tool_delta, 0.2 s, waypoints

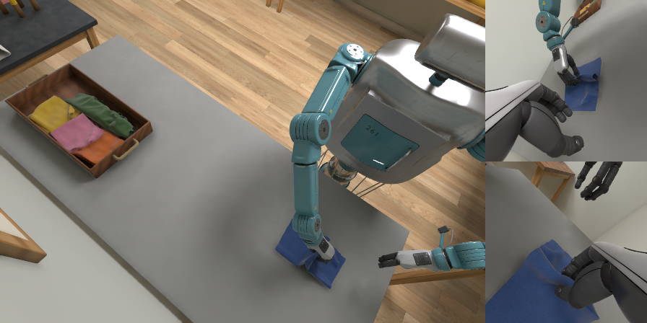R 377 953 164, 0 100 1, 80 0 -61, 1, tips 16 42 122, 21 57 124, 4 58 124. L 595 864 122, -9 100 0, 99 9 7, 36, tips 15 -21 124, 21 -72 126, 4 -72 125. Base. Camera 1792, 10 87 48, 99 -12 0

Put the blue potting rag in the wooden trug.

R499500479499499500499t500508497i500494497m500497499 L500500501500500500501t500500500i500500500m500499500 B500501500
